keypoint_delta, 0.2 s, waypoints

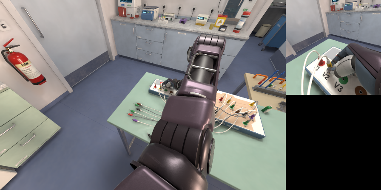R 131 508 541, -73 68 6, 9 0 100, 0, tips 13 31 104, 13 50 106, 5 38 52, -8 36 47, -18 35 43. Base. Head -56 48. Camera 1412, 0 74 67, 100 0 0

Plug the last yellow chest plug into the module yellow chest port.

R500505501500501499500501499t502522490i504478489m500500500r500500500l501500501 B500500500
